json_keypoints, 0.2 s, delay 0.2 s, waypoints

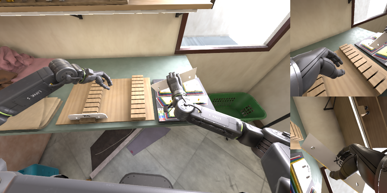R 584 -105 156, 82 -18 -54, 55 47 69, 45, tips 13 10 104, 18 68 105, 3 68 105, -10 68 102, -23 64 92. L 510 217 175, -6 -49 -87, -100 1 7, 14, tips 12 -26 105, 20 -53 105, 6 -53 105, -8 -34 55, -18 -33 49. Base. Head 4 51. Camera 129 7 582, 63 5 -78, 8 -100 0
{"right": {"points": [484.6, -82.9, 220.8, 565.5, -119.8, 133.8, 601.6, -89.3, 179.1], "thumb": [12.8, 9.9, 104.3], "index": [17.8, 68.1, 104.9], "middle": [3.0, 67.8, 105.1], "ring": [-10.2, 67.7, 101.9], "little": [-23.3, 64.1, 91.7]}, "left": {"points": [517.4, 275.8, 279.6, 492.6, 216.8, 176.7, 527.0, 216.5, 174.3], "thumb": [12.4, -25.8, 104.9], "index": [20.1, -52.6, 105.4], "middle": [5.9, -53.1, 105.1], "ring": [-8.2, -34.0, 55.2], "little": [-18.5, -33.1, 49.1]}, "base": [0.0, 0.0, 0.000], "head": [0.076, 0.890]}

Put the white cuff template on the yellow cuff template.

{"right": {"points": [505.7, -120.9, 235.4, 559.8, -144.8, 128.0, 598.2, -126.6, 155.1], "thumb": [13.1, 24.8, 102.5], "index": [17.7, 61.5, 104.3], "middle": [3.1, 62.3, 104.2], "ring": [-10.9, 66.3, 101.6], "little": [-23.3, 63.9, 91.8]}, "left": {"points": [454.4, 356.4, 271.1, 434.9, 316.4, 158.3, 469.2, 318.5, 156.9], "thumb": [12.6, -25.4, 104.9], "index": [19.9, -52.2, 105.4], "middle": [5.9, -53.7, 105.0], "ring": [-8.2, -33.9, 55.2], "little": [-17.4, -33.1, 49.8]}, "base": [0.0, -0.1, 0.000], "head": [0.078, 0.890]}
